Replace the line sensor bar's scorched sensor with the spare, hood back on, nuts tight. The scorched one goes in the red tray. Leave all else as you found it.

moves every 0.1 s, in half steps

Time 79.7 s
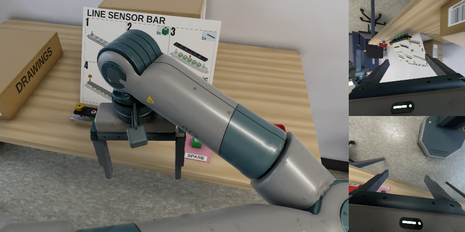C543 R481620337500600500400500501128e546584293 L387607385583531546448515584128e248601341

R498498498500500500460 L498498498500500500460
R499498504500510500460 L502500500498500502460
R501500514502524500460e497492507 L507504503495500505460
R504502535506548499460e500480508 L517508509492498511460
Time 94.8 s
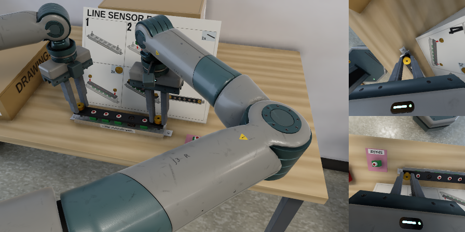C543 R486639396500600500402500518024e533580326 L426639410500600500550500587026e349576374

R498496498500394500500 L498496498500394500500
hold
R498496498500478500500 L498496498500478500500
hold
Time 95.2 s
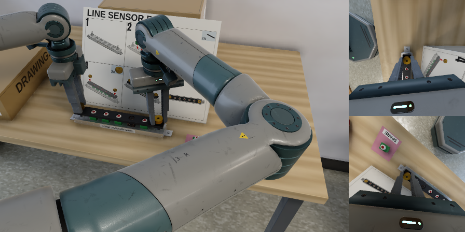C543 R486639396500600500404500472024e533580325 L426639410500600500506500600026e349576374

hold
hold
R498496498500520500511 L498496498500520500510
R498496498500544500500 L498496498500544500509
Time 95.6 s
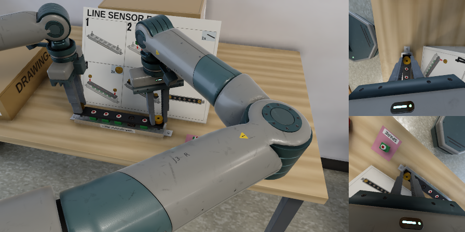C543 R486639396500600500403500474026e533580325 L426639410500600500508500600034e349576374

R498496498500580500500 L498496498500580500500
R498498498500612500500 L496498497500610500500
R498498500500632500500 L496500497500632500500e504494499
R498498500500640500500 L496498497500640500500
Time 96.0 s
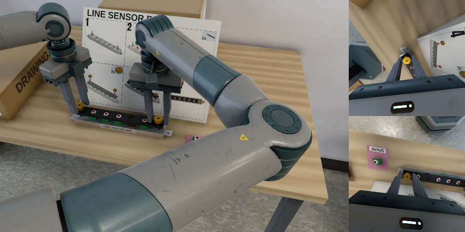C543 R486639396500600500405500531035e533580325 L426639410500600500561500579035e349576374

R498496500500642500500 L498498498500642500500
R498498498500642500500 L498498498500642500500
R498498498500642500500 L498498500500642500500e504494499
R498498498500642500500 L498498500500642500500
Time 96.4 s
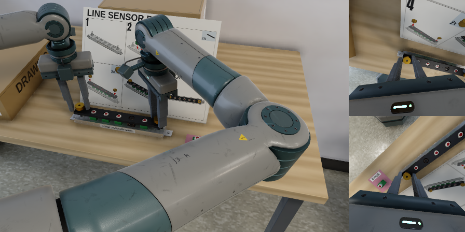C543 R486639396500600500460500591035e532581326 L426639410500600500600500507035e349575374

R496496497500642500500e497504506 L498496500500642500500
R496496497500642500500 L498496498500642500500
R498496498500642500500 L498496498500642500500e505494497
R498498498500642500500 L498498498500644500500
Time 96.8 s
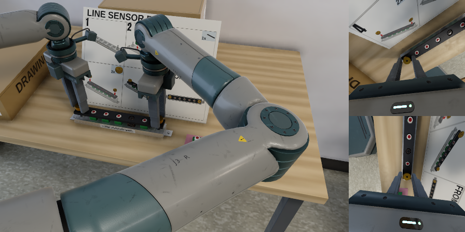C543 R486639396500600500541500591035e532582326 L426639410500600500572500430035e349574374

R498498500500642500500 L498498498500644500500
R498498500500642500500 L498500498500642500500e504496499
R498498500500644500500e497514504 L498498498502642500500
R498498498500644500500 L498496500502642498500
